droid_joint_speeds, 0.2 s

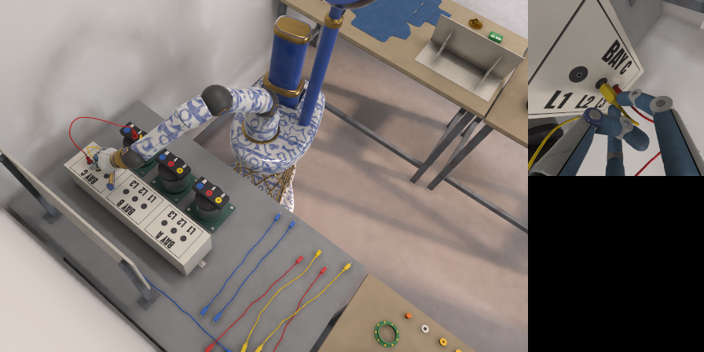R joints 14 42 -23 85 -44 37 90, 534 -442 181, 3 -74 -67, 4 -67 74, 16, tips 0 28 99, 10 4 142, -9 3 142. Torso joints 511. Base. Camera 1003 319 1488, -47 -13 -87, -42 91 8

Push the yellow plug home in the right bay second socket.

[0.04, 0.09, 0.00, -0.06, 0.01, -0.05, 0.00, 0.99, 0.000, 0.000, 0.000, 0.000, 0.000, 0.000, 0.000, 0.000, 0.000, -0.001, 0.000, 0.000, 0.00]
